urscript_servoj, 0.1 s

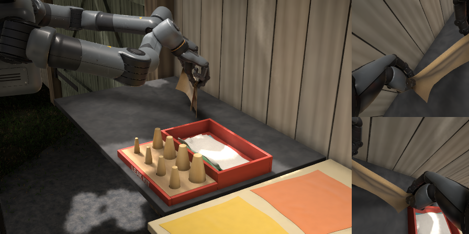R joints 70 25 -70 84 37 -83 85, 659 37 160, 0 1 -100, 98 -21 0, 0, tips 17 41 122, 24 57 124, 6 55 123, -14 43 56. L joints 51 58 -51 93 54 -59 35, 693 233 158, 0 1 -100, -98 19 1, 0, tips 19 -41 122, 24 -57 123, 6 -48 125, -14 -43 57. Torso joints 665. Base. Camera 117 -1460 722, 27 88 -40, 95 -30 0
servoj([1.2175, 0.4304, -1.2142, 1.4626, 0.6383, -1.4560, 1.4912]) # right
rq_move(255) # right
set_thumb([0.017, 0.041, 0.122]) # right
set_index([0.024, 0.057, 0.124]) # right
set_middle([0.006, 0.055, 0.123]) # right
set_ring([-0.014, 0.043, 0.056]) # right
servoj([0.8890, 1.0140, -0.8930, 1.6249, 0.9440, -1.0300, 0.6141]) # left
rq_move(255) # left
set_thumb([0.019, -0.041, 0.122]) # left
set_index([0.024, -0.057, 0.123]) # left
set_middle([0.006, -0.048, 0.125]) # left
set_ring([-0.014, -0.043, 0.057]) # left
set_torso([0.665])
set_base([0.000, 0.000, 0.0000])

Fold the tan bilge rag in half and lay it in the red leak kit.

servoj([1.2169, 0.4308, -1.2146, 1.4645, 0.6372, -1.4574, 1.4925]) # right
set_thumb([0.019, 0.054, 0.117]) # right
set_index([0.023, 0.048, 0.121]) # right
set_middle([0.006, 0.050, 0.121]) # right
servoj([0.8870, 1.0159, -0.8916, 1.6281, 0.9439, -1.0295, 0.6151]) # left
set_thumb([0.019, -0.054, 0.117]) # left
set_index([0.025, -0.054, 0.122]) # left
set_middle([0.006, -0.039, 0.120]) # left
set_ring([-0.013, -0.042, 0.057]) # left
set_base([0.000, 0.000, 0.0028])
